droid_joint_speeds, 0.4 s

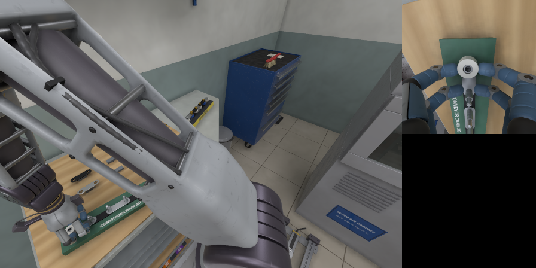R joints -29 36 120 0 24 39, 666 232 45, 0 1 -100, 98 -18 0, 25, tips 18 -21 131, 18 20 131, -18 15 130, -18 -16 130. Torso joints 464. Base. Camera 242 127 604, 51 -57 -65, -74 -67 0

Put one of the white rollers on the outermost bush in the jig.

[0.00, 0.03, 0.00, 0.00, -0.03, 0.00, 0.92, 0.000, 0.000, 0.000, 0.000, 0.000, 0.000, 0.000, -0.003, -0.001, 0.000, 0.000, 0.000, 0.000, 0.000, 0.000, 0.000]
